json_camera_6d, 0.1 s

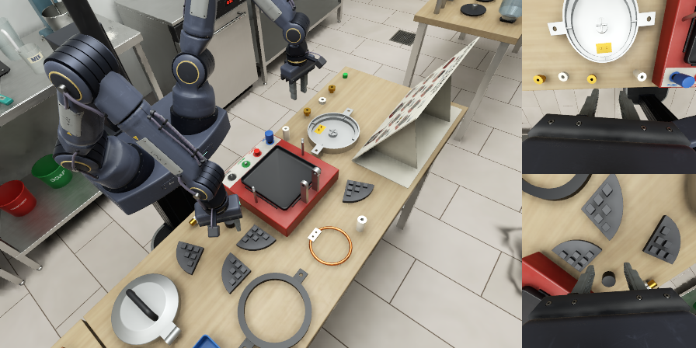R -95 150 901, 12 61 78, -98 21 -1, 54. L 128 -276 1108, 12 62 78, -73 58 -36, 38. Base. Camera 1692, -12 -61 -78
{"right": {"position": [-0.095, 0.150, 0.901], "rotation": [0.167, 0.762, -0.625, -0.978, 0.207, -0.009], "gripper": 0.054}, "left": {"position": [0.128, -0.276, 1.108], "rotation": [0.674, 0.524, -0.521, -0.729, 0.584, -0.356], "gripper": 0.038}, "base": [0.000, 0.000, 0.000]}

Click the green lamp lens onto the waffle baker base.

{"right": {"position": [-0.095, 0.151, 0.901], "rotation": [0.167, 0.762, -0.625, -0.978, 0.207, -0.010], "gripper": 0.054}, "left": {"position": [0.172, -0.322, 1.138], "rotation": [0.711, 0.494, -0.500, -0.693, 0.615, -0.377], "gripper": 0.038}, "base": [0.000, 0.000, 0.000]}
